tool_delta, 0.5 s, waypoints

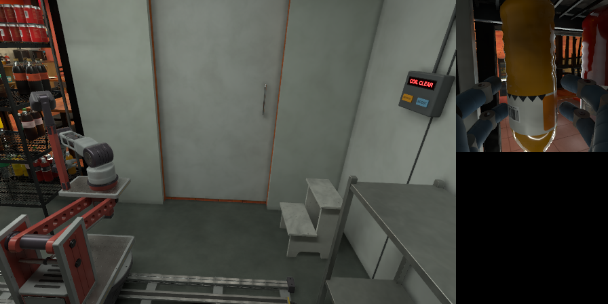R -1339 971 1935, -28 25 93, -96 0 -29, 67, tips 18 -42 146, 18 42 147, -18 42 147, -18 -36 146. Base. Camera 1398, 1 39 92, 100 -3 0

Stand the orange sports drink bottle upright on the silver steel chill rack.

R500497503500501500501t500500500i500501500m500501500r500488500 B500500500
